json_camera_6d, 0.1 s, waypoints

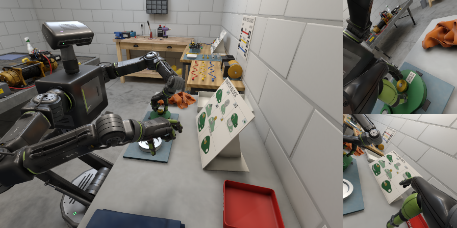R -19 91 627, 35 65 68, 71 -65 25, 96, tips 15 -12 123, 24 105 124, 6 106 125, -10 40 66, -22 39 60. L -63 -21 1044, -2 86 50, 83 29 -47, 42, tips 15 -19 124, 24 -75 126, 6 -76 125, -10 -40 66, -22 -39 59. Base. Camera 575, 2 -87 -50
{"right": {"position": [-0.019, 0.091, 0.627], "rotation": [-0.607, -0.397, 0.689, 0.714, -0.653, 0.253], "gripper": 0.096, "thumb": [0.015, -0.012, 0.123], "index": [0.024, 0.105, 0.124], "middle": [0.006, 0.106, 0.125], "ring": [-0.010, 0.040, 0.066], "little": [-0.022, 0.039, 0.060]}, "left": {"position": [-0.063, -0.021, 1.044], "rotation": [0.555, -0.408, 0.725, 0.832, 0.295, -0.471], "gripper": 0.042, "thumb": [0.015, -0.019, 0.124], "index": [0.024, -0.075, 0.126], "middle": [0.006, -0.076, 0.125], "ring": [-0.010, -0.040, 0.066], "little": [-0.022, -0.039, 0.059]}, "base": [0.000, 0.000, 0.000]}

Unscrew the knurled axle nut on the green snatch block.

{"right": {"position": [-0.018, 0.091, 0.628], "rotation": [-0.607, -0.396, 0.689, 0.714, -0.653, 0.253], "gripper": 0.096, "thumb": [0.015, -0.012, 0.123], "index": [0.024, 0.105, 0.124], "middle": [0.006, 0.106, 0.125], "ring": [-0.010, 0.040, 0.066], "little": [-0.021, 0.039, 0.060]}, "left": {"position": [-0.062, -0.021, 1.044], "rotation": [0.554, -0.409, 0.725, 0.832, 0.294, -0.471], "gripper": 0.013, "thumb": [0.015, -0.027, 0.124], "index": [0.024, -0.064, 0.125], "middle": [0.006, -0.065, 0.125], "ring": [-0.010, -0.040, 0.066], "little": [-0.021, -0.039, 0.059]}, "base": [-0.001, 0.000, 0.000]}
